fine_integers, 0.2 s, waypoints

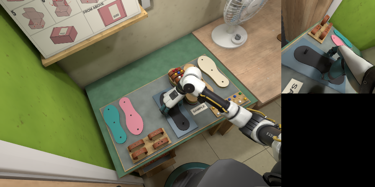R 415 -247 48, 0 1 -100, 39 92 1, 77, tips 15 1 125, 24 93 126, 6 93 125, -10 40 66, -22 39 59. Base. Camera 199 36 896, 42 -26 -87, -75 -64 -17
41511,-24743,4834,6273,30761,145,7705,1492,83,12465,2378,9261,12559,631,9315,12497,-1000,4003,6584,-2165,3929,5912,0,0,0

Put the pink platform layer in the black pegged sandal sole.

43174,-23484,8602,6273,30749,141,7417,1592,83,12465,2378,9361,12559,631,9215,12497,-1003,3994,6583,-2139,3928,5850,10,5,3
